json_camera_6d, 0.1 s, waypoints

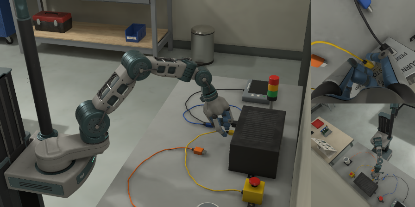R 294 112 1773, 41 85 34, 85 -22 -48, 0, tips 0 22 128, 24 0 158, 0 -18 95, -24 0 158. Base. Camera 1902, -4 -86 -50
{"arm": {"position": [0.294, 0.112, 1.773], "rotation": [0.333, -0.489, 0.806, 0.850, -0.215, -0.481], "gripper": 0.000, "thumb": [0.000, 0.022, 0.128], "index": [0.024, 0.000, 0.158], "middle": [0.000, -0.018, 0.095], "ring": [-0.024, 0.000, 0.158]}, "base": [0.000, 0.000, 0.000]}

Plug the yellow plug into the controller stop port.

{"arm": {"position": [0.281, 0.083, 1.773], "rotation": [0.323, -0.490, 0.810, 0.853, -0.219, -0.473], "gripper": 0.000, "thumb": [0.000, 0.027, 0.121], "index": [0.025, 0.000, 0.159], "middle": [0.000, -0.023, 0.095], "ring": [-0.024, 0.000, 0.157]}, "base": [0.000, 0.000, 0.000]}
